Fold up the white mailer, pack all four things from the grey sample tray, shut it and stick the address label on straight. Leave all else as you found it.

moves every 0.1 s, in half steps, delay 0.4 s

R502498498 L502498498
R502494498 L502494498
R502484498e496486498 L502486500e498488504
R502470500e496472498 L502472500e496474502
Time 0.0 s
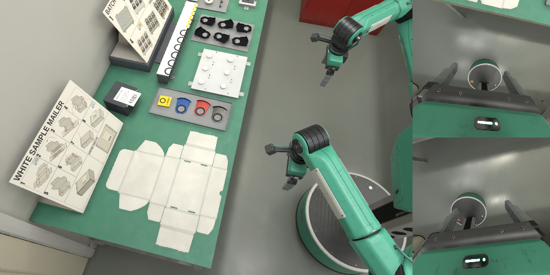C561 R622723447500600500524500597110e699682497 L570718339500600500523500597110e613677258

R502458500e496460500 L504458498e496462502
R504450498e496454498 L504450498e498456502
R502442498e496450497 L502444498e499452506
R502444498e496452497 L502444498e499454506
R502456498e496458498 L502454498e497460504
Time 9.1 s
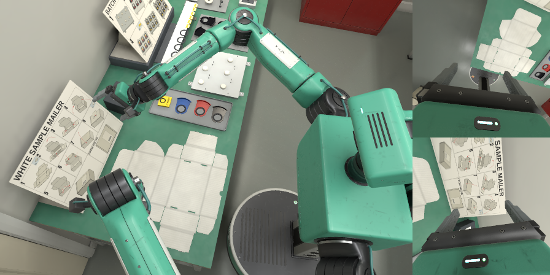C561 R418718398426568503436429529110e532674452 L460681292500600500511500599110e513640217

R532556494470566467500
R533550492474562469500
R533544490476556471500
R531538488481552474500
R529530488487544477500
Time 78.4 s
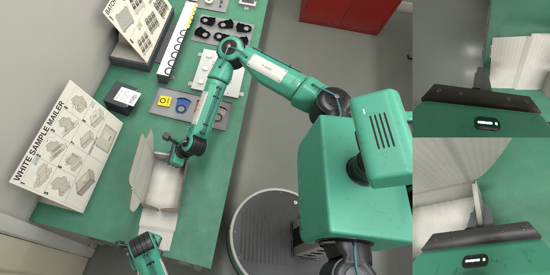C561 R460780377440579510516500599010e528699449 L456784283500600500531500595000e502696209

L501500508
hold
hold
L500498504502500502500
L501496506502500504500
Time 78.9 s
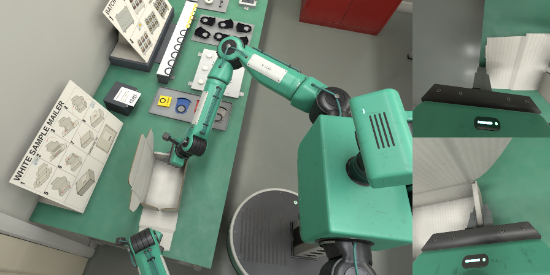C561 R460780377440579510516500599010e528699449 L457784285500600500531500595000e501697210

L501494506503498508500
L501492506505498511500
L501492506506496515500e508490485
L501492506506494517500
L501492508508492519500
L503492508508490519500
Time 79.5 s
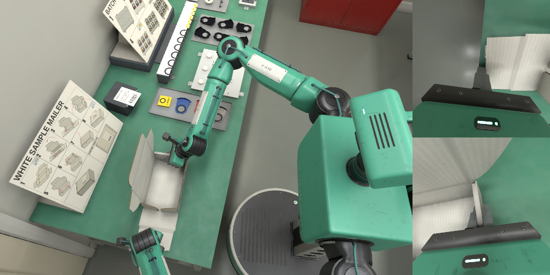C561 R460780377440580510516500599010e528699449 L456783285497600500530500595000e501696210

L503492508510488519500
L503492508512486517500
L503494510518484514500
L503494510524484511500
L503496510529486511500
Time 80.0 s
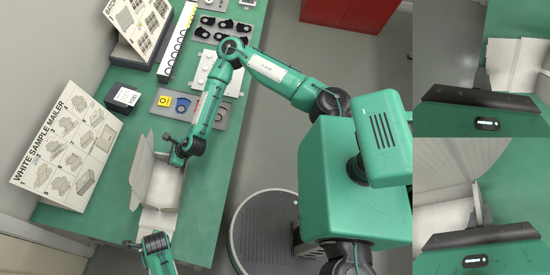C561 R460780377440580510516500599010e528699449 L456781286480598505523500597000e505695204

L503494510533486508500
L503496512537488504500
L504494514539492503500e536518463
L504494514540496501500e536512463
L504492514540500497500
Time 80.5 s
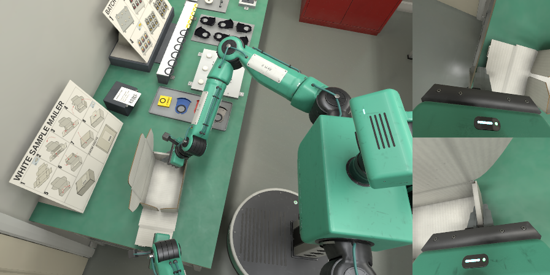C561 R460780378440580510516500599010e528699449 L457780286467592519510483598000e512699195

L498490514535508488500
L492482515528516480500
L490474517523522477500
L492468519523524477500
L497462525523526477500
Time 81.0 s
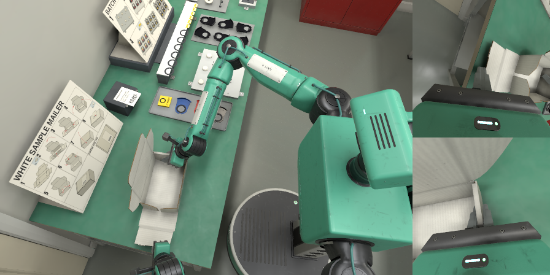C561 R460780378440580510516500599010e528699449 L457779287466582546504453588000e520702187

L502456530522526479500
L505446544518522480500
L507442554512518482500e464494537
L508446564505512487500e462484539
L508456568e464484539
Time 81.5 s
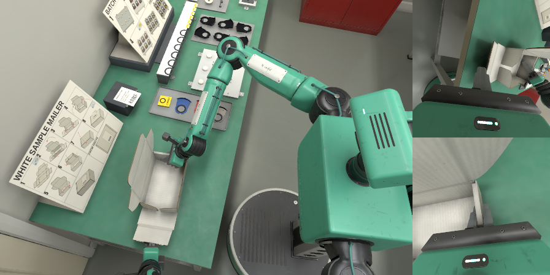C561 R460781378440580510517500599010e528699449 L455771291493575566509435575000e518705189

L509466571500502498500e466486538
L509474573
L509482571
L508490564
L505496540
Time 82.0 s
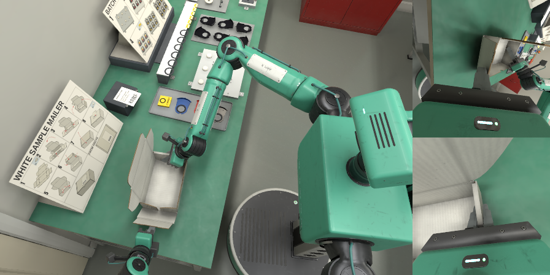C561 R460781378440580510517500599009e528699449 L457758306509570570510429570000e510702198

hold
hold
hold
hold
L500500518498496502520
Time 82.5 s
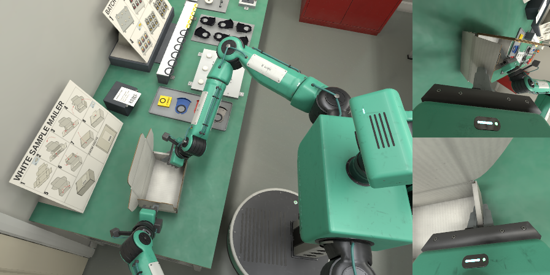C561 R460781378440580510517500599009e528699449 L459755320509570570510429570000e505701205

L500502534497494506540
L498514536495492511540
L495528527495488513537
L492536519492486515500e486478520
L490538517486484518503
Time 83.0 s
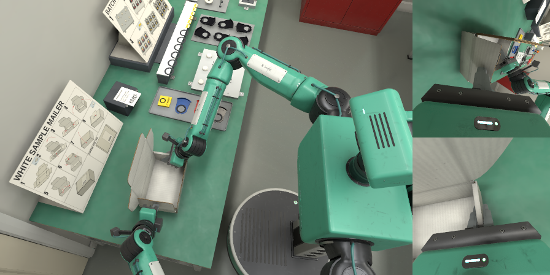C561 R460781378440580510517500599009e528699449 L459755322508571570510429570012e503700207

L490536513480484521500
L489532511476486521500
L489526505474488521500
L488522503473488523495
L488522501471490524500
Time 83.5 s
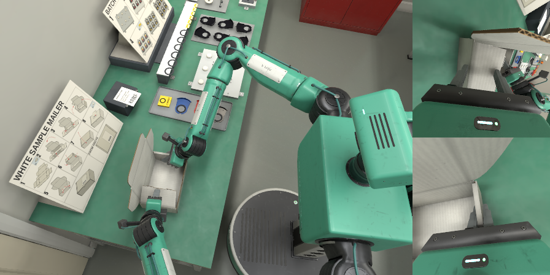C561 R460781378441580510517500599009e528699449 L458763328490576564511437577063e499693213

L488520501471490524492
L488522499473490523500e482494551
L486524502475492523491e482498553
L486524498475494525500e484502552
L488524499475496525490
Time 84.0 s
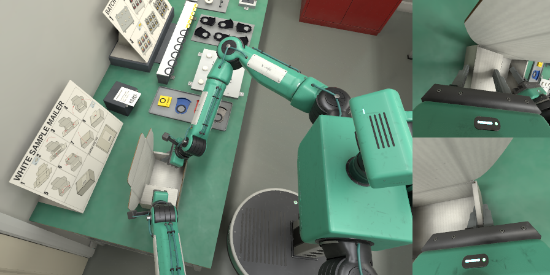C561 R460781378441580511517500599009e528699449 L455769329468585543513459590053e495685225

L488526497475496523490
L488526499476498521490
L489530495480500517493
L494532497485500510497
L495526493492500503500
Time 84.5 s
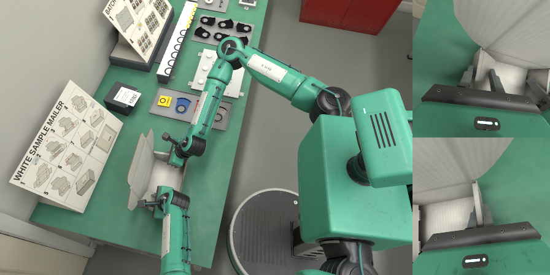C561 R460781378441580511517499598009e528699449 L452773328447583520513485598035e491684238

L499516492498500498490
L499514490498500498490
L498514486498498498490
L498514486496498498490
L499514488496498497490
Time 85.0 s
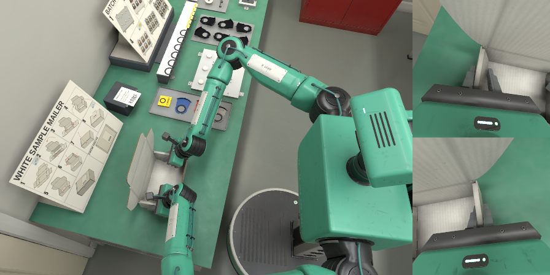C561 R460781378441580511518500598009e528699449 L451777328438578510514499599028e490686244

hold
L501514490494496497500
hold
hold
hold
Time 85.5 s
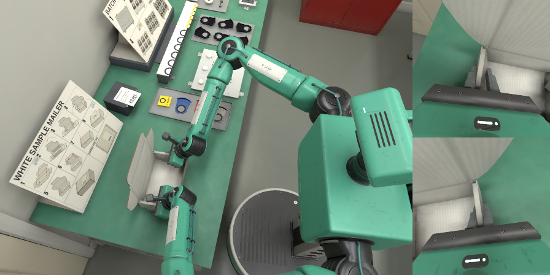C561 R460781378441580511517500598009e528699449 L450777327438578512515497599023e490687242

L499504488
L500496486e499486508
L498494486494498497490
L499496490494498499491
L499500494496498498491
